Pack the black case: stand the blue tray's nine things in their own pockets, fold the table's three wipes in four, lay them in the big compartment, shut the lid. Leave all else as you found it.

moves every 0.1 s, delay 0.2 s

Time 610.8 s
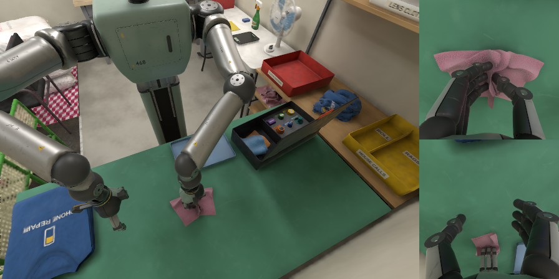C553 R422674304499600501464499593088t500446645i523551647m500552647r477552647e363571333 L485698321498600500593502536003t500512645i523499646m500491647r477497646e524595376

L500485502e500489498
L500485502
L500486502
L500486502
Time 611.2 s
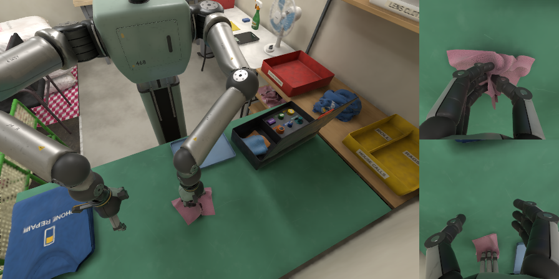C553 R422674304499600501464499593088t500446645i523551647m500552647r477552647e363571333 L484693322498600499593502536003t500512645i523500645m500491647r477498646e526592376

L500485501
L500486502
L500487502
L500488502e498489498
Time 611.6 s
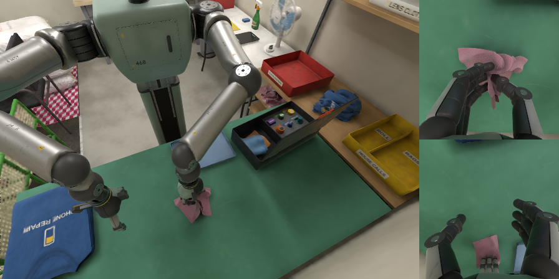C553 R422674304499600501464499593088t500446645i523551647m500552647r477552647e363571333 L484687322498600499593502536003t500512645i523500645m500491647r477498646e527589376

L500491502e497488498
L500494501e497491500
hold
L501498501
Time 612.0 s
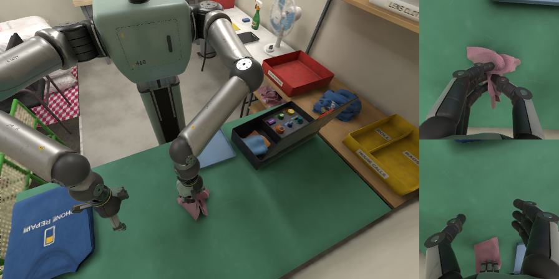C553 R422674304499600501464499593088t500446645i523551647m500552647r477552647e363571333 L484683322498600499593502536003t500512645i523500645m500491647r477498646e527584376

hold
hold
L500495503
L499490504
L498486504499499499500e498488500
